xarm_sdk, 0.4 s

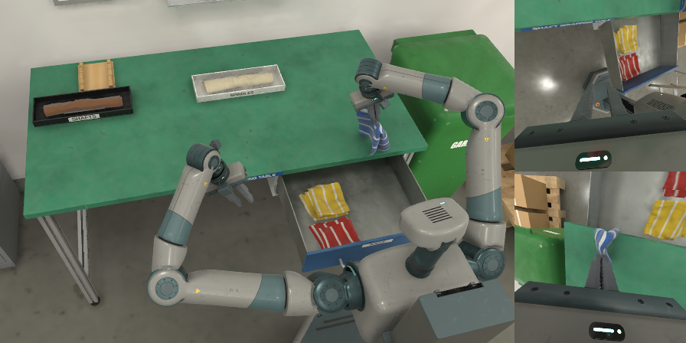R 615 -110 1021, 10 -36 -93, 0 93 -36, 3. L 398 399 988, 1 -44 -90, -9 -89 44, 28. Base. Camera -380 605 2195, 58 -18 -80, -23 -97 5
right.set_servo_cartesian([614.6, -110.1, 1021.0, -158.6, 5.3, -177.7])
right.set_gripper_position(20)
left.set_servo_cartesian([398.5, 398.8, 987.7, 153.7, -2.5, -4.2])
left.set_gripper_position(189)
base.move(0.0, 0.0, 0.0)

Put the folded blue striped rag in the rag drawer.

right.set_servo_cartesian([534.1, -109.5, 1010.8, -153.1, 4.4, -177.7])
right.set_gripper_position(23)
left.set_servo_cartesian([388.2, 426.0, 990.4, 151.6, -2.4, -4.1])
base.move(-0.1, 0.0, 0.0)
